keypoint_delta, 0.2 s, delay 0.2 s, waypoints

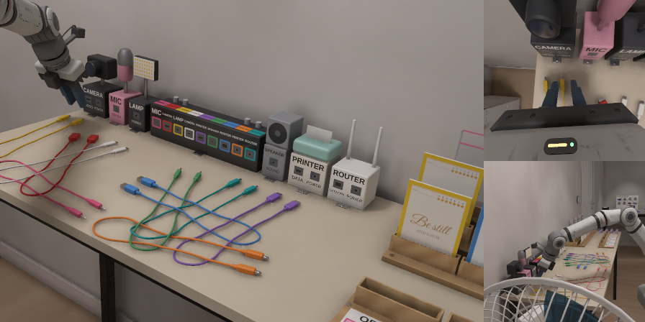R -375 443 1274, 20 89 42, 90 0 -44, 25. Camera 508, 3 41 91, 100 -8 0

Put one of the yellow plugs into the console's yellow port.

R496507508501499502501498502
